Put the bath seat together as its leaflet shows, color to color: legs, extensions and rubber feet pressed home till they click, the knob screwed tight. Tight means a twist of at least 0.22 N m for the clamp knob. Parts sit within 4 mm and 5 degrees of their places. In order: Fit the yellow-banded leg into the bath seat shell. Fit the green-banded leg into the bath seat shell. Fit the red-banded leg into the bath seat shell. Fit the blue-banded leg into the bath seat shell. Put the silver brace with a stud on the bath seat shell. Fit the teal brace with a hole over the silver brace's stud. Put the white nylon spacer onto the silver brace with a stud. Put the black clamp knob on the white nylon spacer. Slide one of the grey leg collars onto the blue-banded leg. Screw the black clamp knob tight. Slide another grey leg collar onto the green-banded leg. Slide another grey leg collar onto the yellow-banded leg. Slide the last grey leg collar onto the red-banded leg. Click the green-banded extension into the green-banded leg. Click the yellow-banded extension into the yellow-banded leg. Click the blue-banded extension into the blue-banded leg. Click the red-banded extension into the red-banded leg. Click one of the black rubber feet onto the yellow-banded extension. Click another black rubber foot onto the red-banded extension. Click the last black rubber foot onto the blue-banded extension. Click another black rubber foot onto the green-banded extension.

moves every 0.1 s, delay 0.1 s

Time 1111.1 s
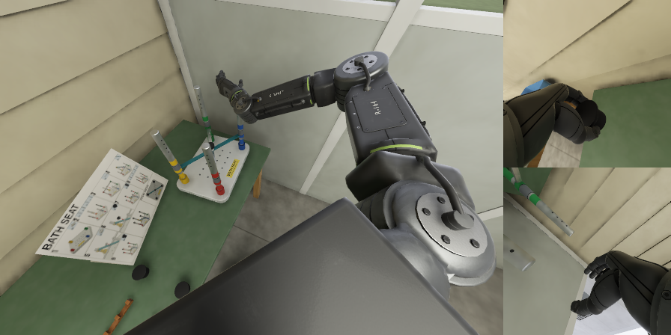C556 R488585410519500598402500519052t512507604i517571606m503572606r490572602l477573592e564548339 L307644210501600500596499527029t513481604i520440605m506440605r492466548l482466543e398589185

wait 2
L502498499
hold
L504495502500501501500
L507485508500505501500
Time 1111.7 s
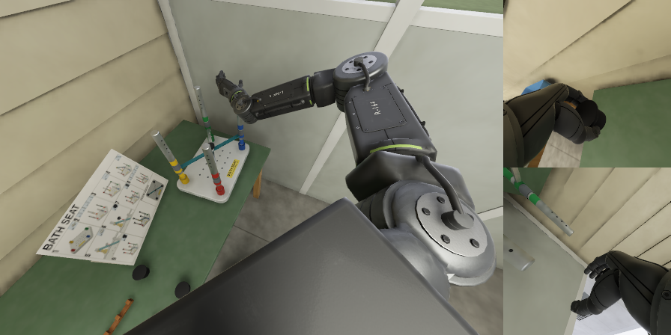C556 R488585410519500598402500519052t512507604i517571606m503572606r490572602l477573592e564548339 L307644210501600500596499527029t513481604i520440605m506440605r492466548l482466543e398589185

L514476518500509500500
L524468531500514500500
L533465543500516500500
L539466551500518500500
